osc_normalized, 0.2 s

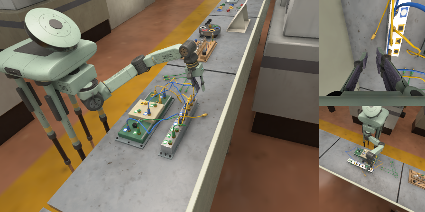R 800 265 184, 27 6 -96, -96 3 -26, 24. Base. Camera 1084 -712 893, -39 67 -63, 90 43 -9

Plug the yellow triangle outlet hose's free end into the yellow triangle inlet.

[0.040, -0.020, -0.121, 0.134, 0.095, -0.159, 0.60, 0.000, 0.000, 0.000]
